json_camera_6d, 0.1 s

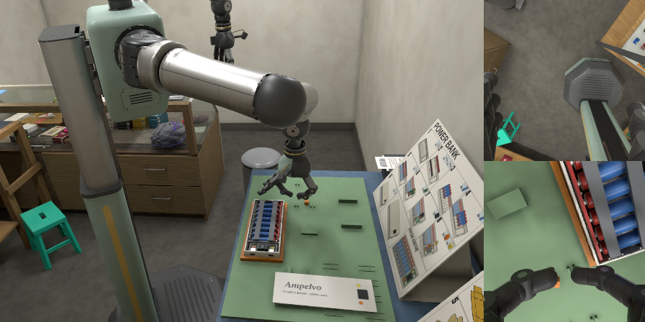R 155 107 1120, 7 86 50, -90 -17 41, 11, tips 0 -15 129, 23 100 132, 0 14 131, -23 101 130. L -59 -362 1499, 7 86 50, 34 45 -83, 126, tips 0 76 145, 23 -74 147, 0 -74 147, -23 -74 147. Base. Camera 735, -7 -86 -50
{"right": {"position": [0.155, 0.107, 1.120], "rotation": [-0.439, 0.479, -0.760, -0.896, -0.170, 0.410], "gripper": 0.011, "thumb": [0.000, -0.015, 0.129], "index": [0.023, 0.100, 0.132], "middle": [0.000, 0.014, 0.131], "ring": [-0.023, 0.101, 0.130]}, "left": {"position": [-0.059, -0.362, 1.499], "rotation": [0.939, -0.224, 0.260, 0.337, 0.452, -0.826], "gripper": 0.126, "thumb": [0.000, 0.076, 0.145], "index": [0.023, -0.074, 0.147], "middle": [0.000, -0.074, 0.147], "ring": [-0.023, -0.074, 0.147]}, "base": [0.000, 0.000, 0.000]}

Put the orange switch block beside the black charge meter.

{"right": {"position": [0.185, 0.093, 1.150], "rotation": [-0.505, 0.465, -0.727, -0.860, -0.200, 0.469], "gripper": 0.019, "thumb": [0.000, -0.020, 0.129], "index": [0.023, 0.102, 0.130], "middle": [0.000, 0.018, 0.131], "ring": [-0.023, 0.103, 0.129]}, "left": {"position": [-0.059, -0.362, 1.499], "rotation": [0.939, -0.224, 0.260, 0.337, 0.451, -0.826], "gripper": 0.126, "thumb": [0.000, 0.076, 0.145], "index": [0.023, -0.074, 0.147], "middle": [0.000, -0.074, 0.147], "ring": [-0.023, -0.074, 0.147]}, "base": [0.000, 0.000, 0.000]}
